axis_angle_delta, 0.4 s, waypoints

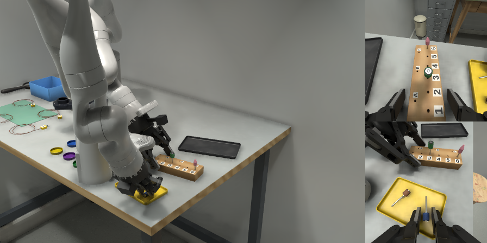R 200 -453 831, 25 50 -83, 90 -45 0, 21. L 254 -292 826, 53 -36 -77, -57 -82 0, 76. Camera 212 -1321 1404, 9 91 -40, 100 -10 0

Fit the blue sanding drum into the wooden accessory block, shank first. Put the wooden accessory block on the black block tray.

right position: 0.0 0.0 0.0; gripper: 0.0
left position: 0.0 0.0 0.0; gripper: 2.3
